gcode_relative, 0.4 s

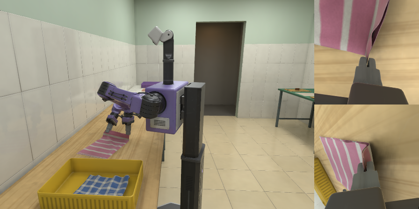R 567 -113 44, 0 71 -70, -1 -70 -71, 3. L 382 -98 62, 0 10 -100, -2 -99 -10, 2. Base. Camera -291 1124 616, 33 -91 -24, -94 -34 -1

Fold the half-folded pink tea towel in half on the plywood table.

T1 G91 G1 X3.7 Y27.8 Z26.9 A-6.5 B0.2 C0.0 S0.9
T2 G91 G1 X0.8 Y17.6 Z16.2 A-1.0 B0.1 C0.3 S0.0
